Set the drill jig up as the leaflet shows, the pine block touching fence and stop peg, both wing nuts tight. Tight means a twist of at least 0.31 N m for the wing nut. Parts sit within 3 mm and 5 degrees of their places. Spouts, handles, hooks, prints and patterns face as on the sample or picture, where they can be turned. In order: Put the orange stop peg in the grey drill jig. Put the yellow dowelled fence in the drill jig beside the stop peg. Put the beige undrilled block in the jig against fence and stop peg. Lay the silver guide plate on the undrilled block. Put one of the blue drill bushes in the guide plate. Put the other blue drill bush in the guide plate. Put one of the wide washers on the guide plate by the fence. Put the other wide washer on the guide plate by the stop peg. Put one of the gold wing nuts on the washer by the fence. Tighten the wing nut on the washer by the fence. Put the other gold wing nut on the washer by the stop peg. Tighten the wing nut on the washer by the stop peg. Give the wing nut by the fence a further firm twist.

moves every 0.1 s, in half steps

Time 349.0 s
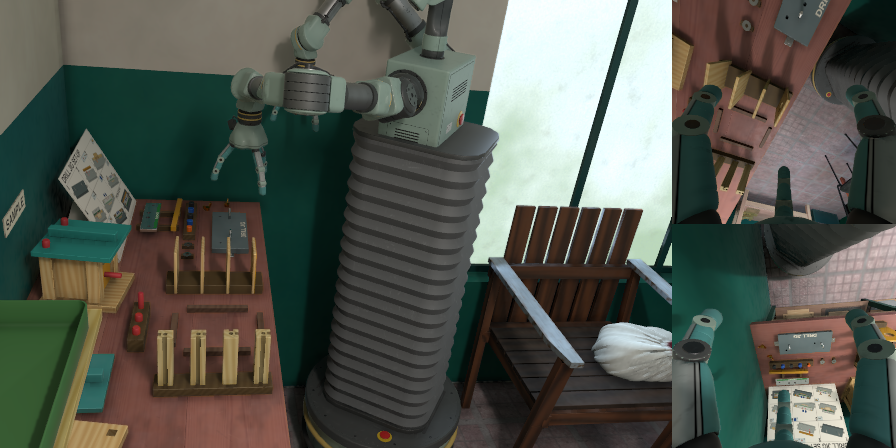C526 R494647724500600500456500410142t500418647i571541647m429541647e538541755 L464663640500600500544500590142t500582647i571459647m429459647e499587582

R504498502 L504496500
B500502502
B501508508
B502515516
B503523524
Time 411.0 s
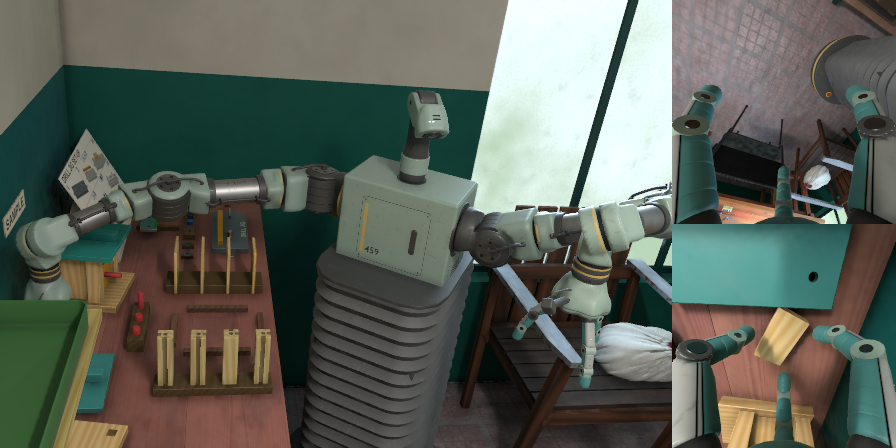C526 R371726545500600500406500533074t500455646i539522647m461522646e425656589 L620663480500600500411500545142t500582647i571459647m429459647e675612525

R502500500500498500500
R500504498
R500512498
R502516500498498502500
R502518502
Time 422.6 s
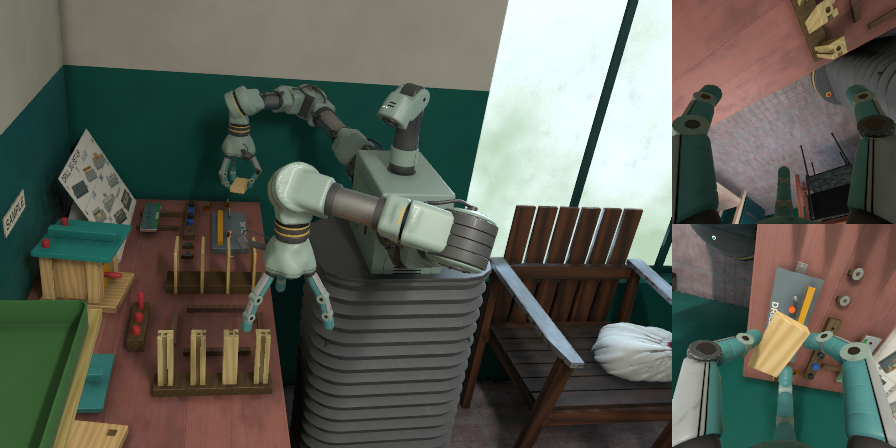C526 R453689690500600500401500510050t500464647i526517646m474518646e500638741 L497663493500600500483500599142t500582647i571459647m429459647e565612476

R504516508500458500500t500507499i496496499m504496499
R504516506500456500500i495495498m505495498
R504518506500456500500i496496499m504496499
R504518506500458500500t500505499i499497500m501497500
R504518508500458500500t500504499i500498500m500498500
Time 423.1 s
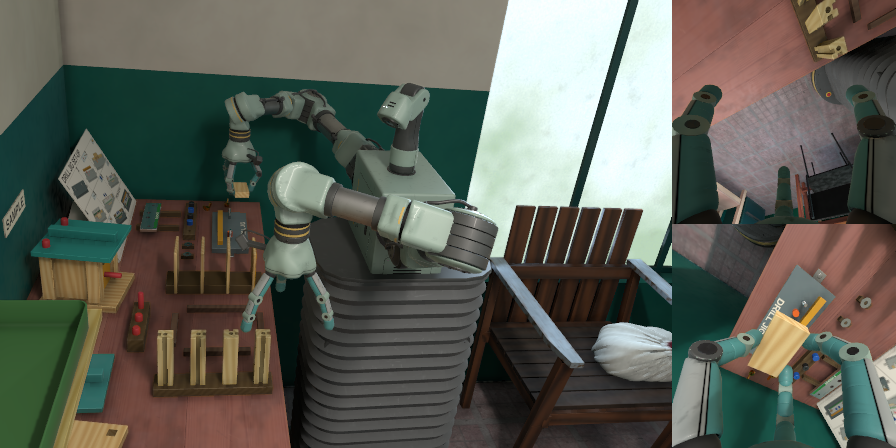C526 R453694691500600500403500475049t500464647i525517646m475517646e501642742 L497663493500600500483500599142t500582647i571459647m429459647e565612476

R506518508500458500500i501498500m499498500
R504516508500458500500t500503499i501499500m499499500
R504516506500458500500
R504518506500456500500i501499500m498499500
R504518506498456500500t500502500
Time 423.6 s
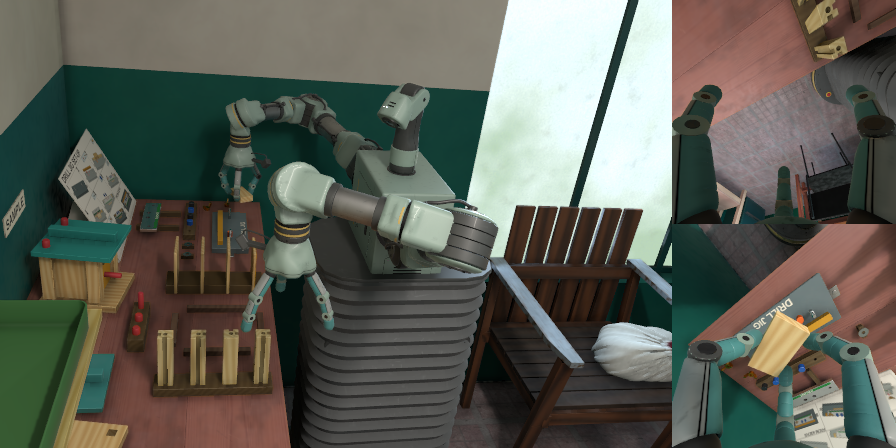C526 R453698693500600500416500446050t500464647i526518646m474518646e502646743 L497663493500600500483500599142t500582647i571459647m429459647e565612476

R504518506500458500500
R504516506500458500500m499498500
R504516506500458502500m499499500
R504518508500458500500i501499500
R504518506500458500500i502499500
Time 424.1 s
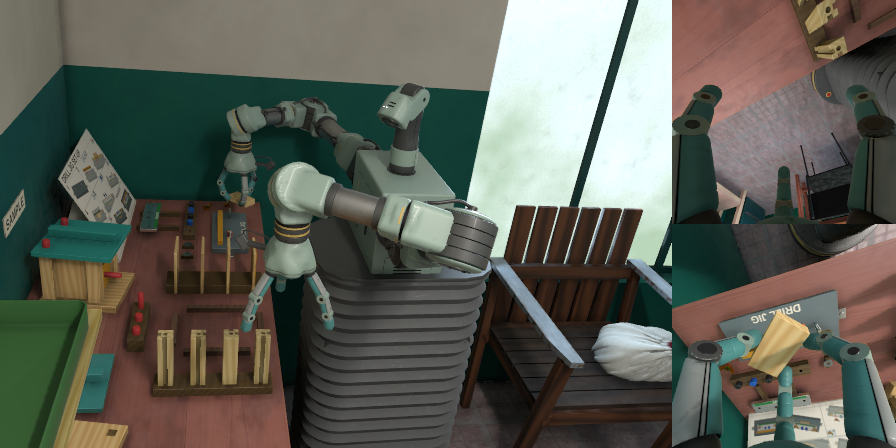C526 R454703695500600500442500418051t500463647i526518646m473518646e503649744 L497663493500600500483500599142t500582647i571459647m429459647e565612476

R504518506500456500500
R504518506500456500500
R504518506500458502500
R504518506500458500500i500498500m500499500
R504518504500458500500t500503499i499498500m501499500
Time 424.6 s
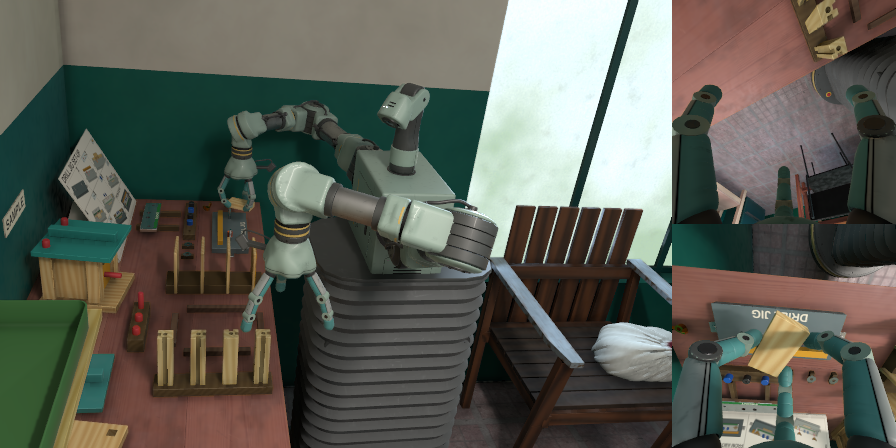C526 R454707696500600500471500404052t500464647i527518646m473518646e504652745 L497663493500600500483500599142t500582647i571459647m429459647e565612476

R504518506500458500500
R504518506500458500500i500499500m500499500
R504516506500456500500
R504518504500456500500t500502500m499499500
R502518504500458502500
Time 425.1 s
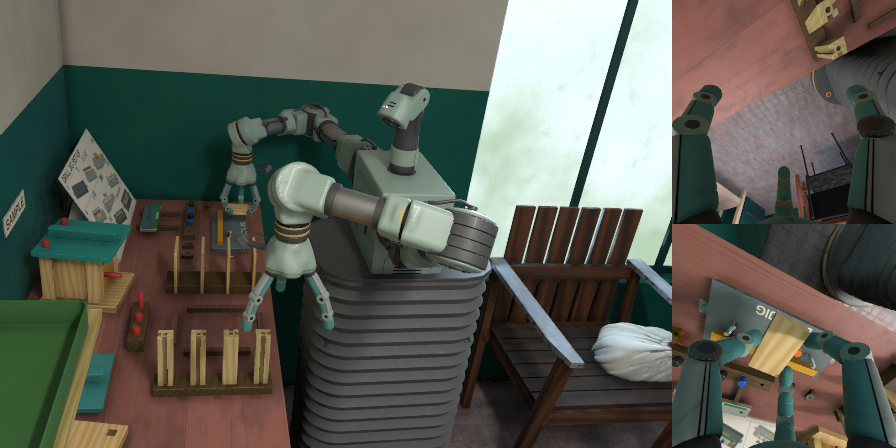C526 R455713697500600500510500401051t500464647i527518646m473518646e505654746 L497663493500600500483500599142t500582647i571459647m429459647e565612476

R502518504500458502500
R502514504500458500500
R504514504500456500500
R504514502500458500500i501499500
R504514502500458500500
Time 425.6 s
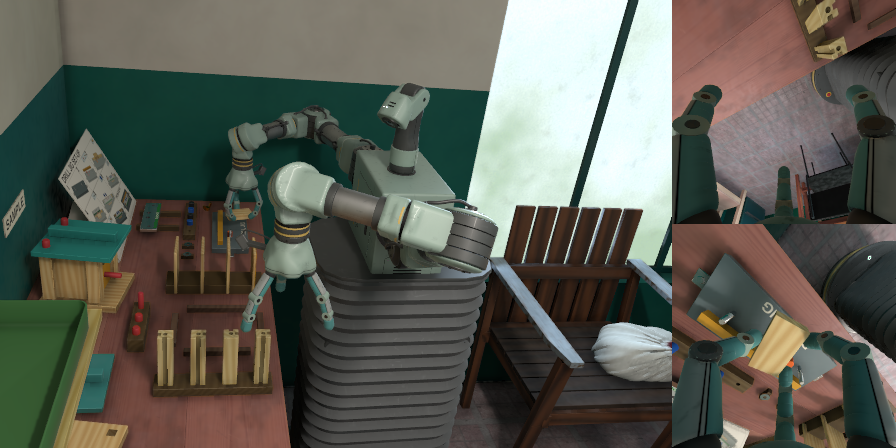C526 R455717698500600500544500410051t500464647i527518646m473518646e506656746 L497663493500600500483500599142t500582647i571459647m429459647e565612476

R502514502500458500500m499499500
R502512504500456500500
R502512504500456500500e500498500 Le496500500
R502510502500458500500
R502510502500458502500
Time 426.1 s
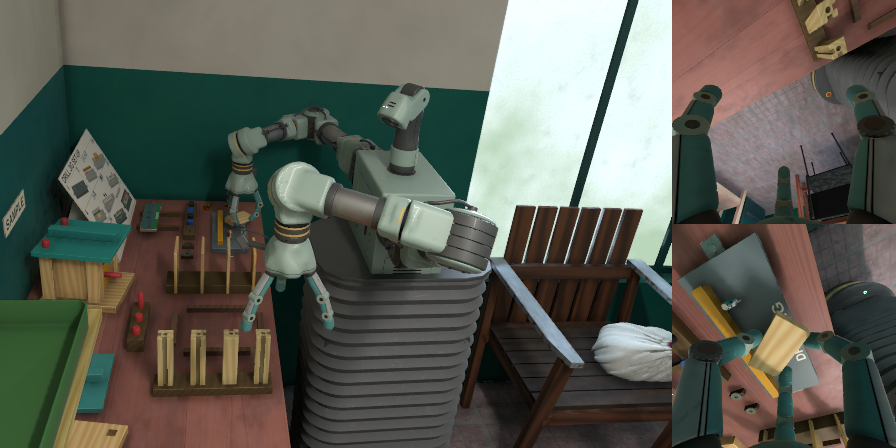C526 R455720698500600500570500429052t500464647i527518646m473518646e506656746 L497663493500600500483500599142t500582647i571459647m429459647e565612476

R502510500500458502500
R504508502500458500500
R502508500500458500500
R502506500500456500500
R502506500500456500500
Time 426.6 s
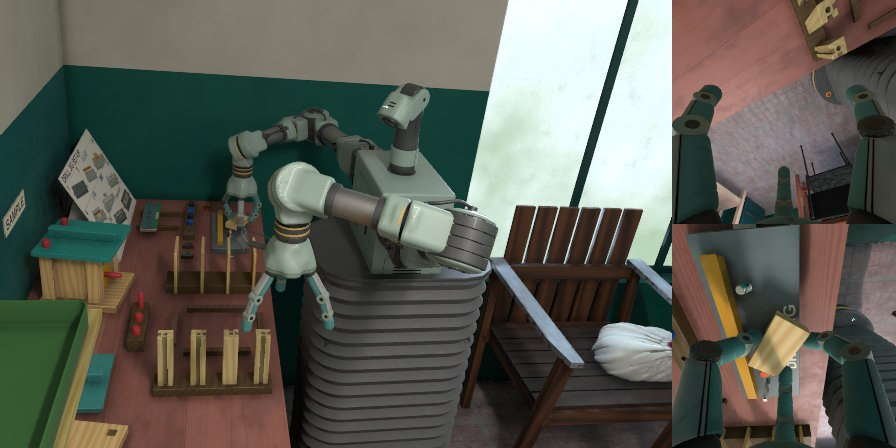C526 R455723698500600500592500461052t500464647i527518646m473518646e507657746 L497663493500600500483500599142t500582647i571459647m429459647e565612476

R502504500500458500500
R502506502500458500500
R502504500500458500500
R502504500500458500500
R502502500500458500500
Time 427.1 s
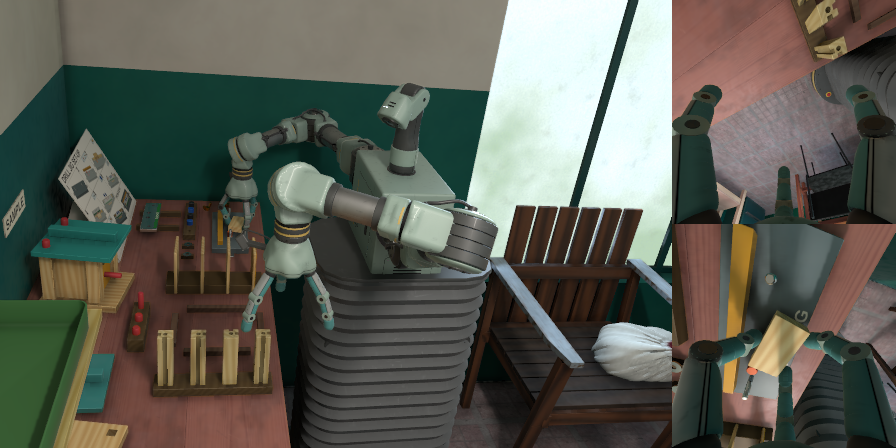C526 R455725699500600500600500491052t500464647i527518646m473518646e506658746 L497663493500600500483500599142t500582647i571459647m429459647e565612476

R502502500500456500500
R502500500500464502500
R502498500500480502500
hold
R502498500500498500500
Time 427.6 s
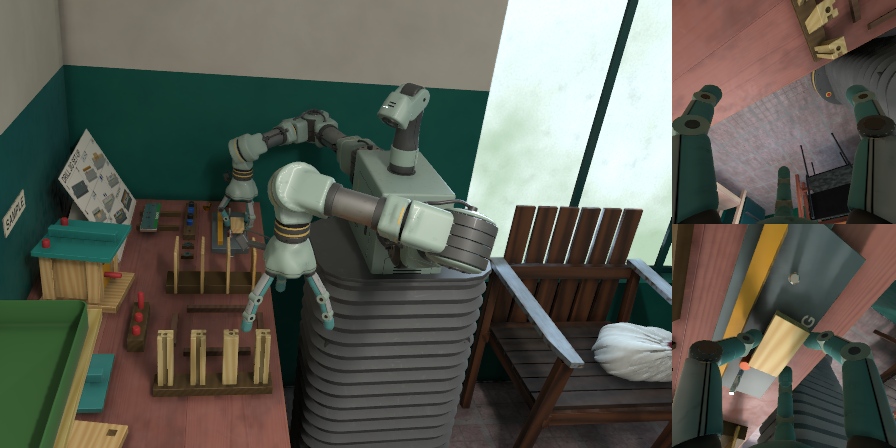C526 R455725699500600500599500514052t500464647i527518646m473518646e507659746 L497663493500600500483500599142t500582647i571459647m429459647e565612476

hold
hold
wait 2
R502500500
R502504500
R502506500
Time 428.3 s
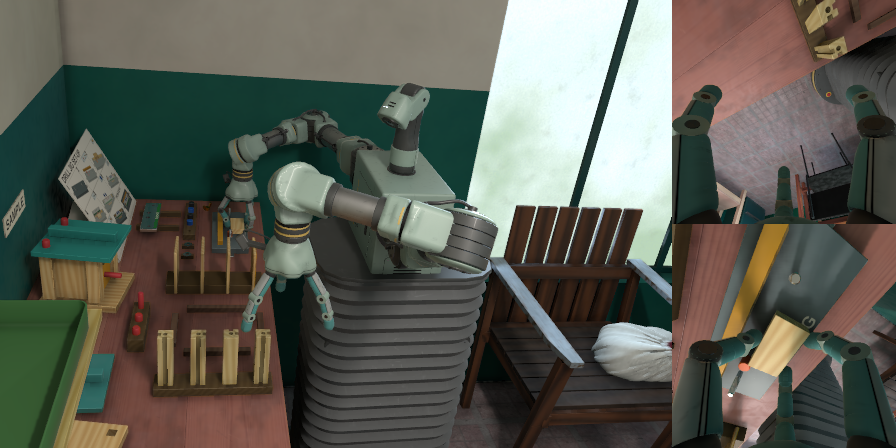C526 R455726699500600500599500515052t500464647i527518646m473518646e507659746 L497663493500600500483500599142t500582647i571459647m429459647e565612476

R502504500
hold
hold
R504496502498500516500t500501500
R508494504494500532500i500499500m500499500
R512492504494500542500t500499500i501500500m499500500
